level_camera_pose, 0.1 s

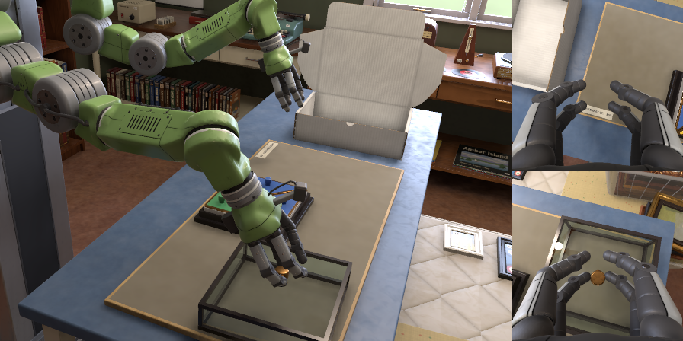R 88 524 669, 53 84 -4, -8 0 -100, 17, tips 18 -17 146, 18 16 146, -18 18 147, -18 -19 146. L 127 457 1283, 43 90 -6, -14 0 -99, 34, tips 18 25 146, 18 -25 147, -18 -25 147, -18 25 147. Base. Camera 620, 3 46 89, 100 -6 0
R522631417553584496492500400017t500500500i500500500m500500500r500500500 L532614571543590494486500401034t500500500i500500500m500500500r500500500 B500500500

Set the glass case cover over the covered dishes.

R522631417553584496492500400000t500519492i500474487m500471486r500528487 Lr500499500
